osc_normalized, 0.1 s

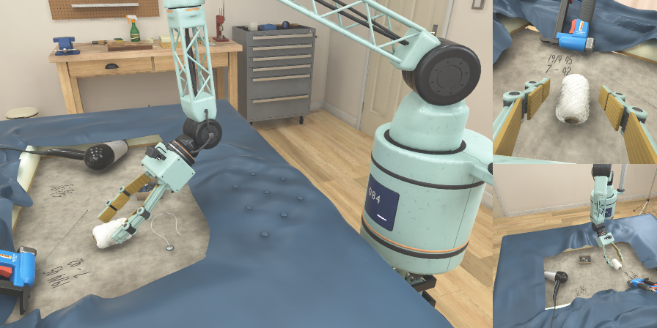R 827 -165 806, 78 24 -57, 29 -96 -1, 97. Base. Camera 760 717 1375, -29 -85 -44, -95 32 -1

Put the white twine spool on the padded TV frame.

[0.002, 0.001, -0.037, 0.000, 0.000, 0.000, -0.10, 0.000, 0.000, 0.000]
